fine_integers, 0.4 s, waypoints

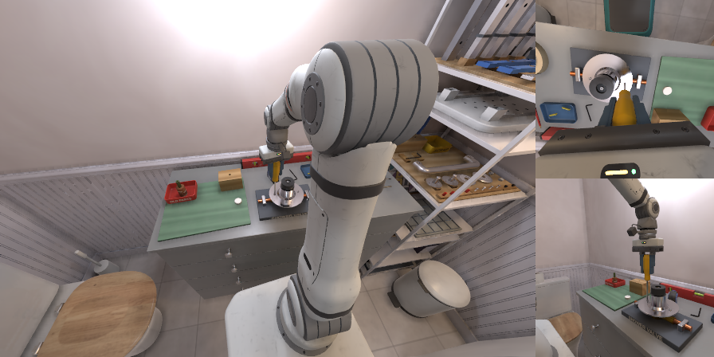R 480 -41 192, 0 0 -100, -9 100 0, 27. Base. Camera 2 127 664, 68 -20 -70, -28 -96 0
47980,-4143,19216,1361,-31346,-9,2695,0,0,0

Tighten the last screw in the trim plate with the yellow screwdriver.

48006,-4129,19436,11640,-29162,45,0,13,-1,-7
